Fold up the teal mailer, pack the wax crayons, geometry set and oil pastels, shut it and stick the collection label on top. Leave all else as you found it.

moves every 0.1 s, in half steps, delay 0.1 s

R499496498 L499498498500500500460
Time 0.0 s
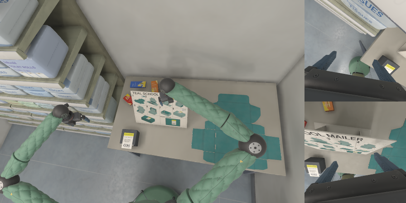C563 R482766369500600500598500517110e577731288 L322772347500600500599500517110e244737249

L525498484500500500460
L563496465500500500460
L592496453500500500460
L597496448500500500465e526480532
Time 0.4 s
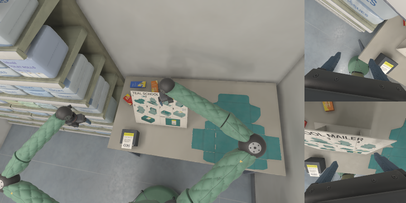C563 R482766369500600500599500517110e577731288 L331772342500600500599500517074e245737251

R501498498 L598496446e530474533
L597494448
L597496448
L595498449
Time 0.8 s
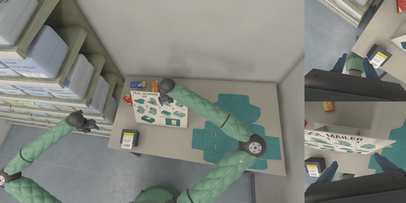C563 R482766369500600500599500517110e577731288 L352772332499600500599501517050e250731256

L595498447e544476545
L595496447e548472544
L571496459
L533496478
